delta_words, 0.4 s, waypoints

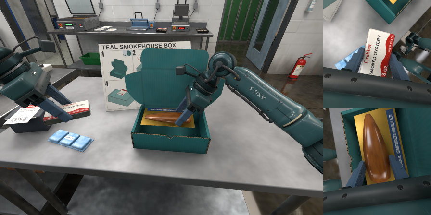R 60 314 389, -49 87 3, 8 1 100, 54. L -252 230 311, 40 90 18, 43 -1 -90, 57. Base. Head 5 36. Camera 412, 0 58 81, 100 0 0

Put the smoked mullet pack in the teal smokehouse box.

R right 1 down 61 away 2 tipleft 1 close 10 L right 0 close 10 B500500500
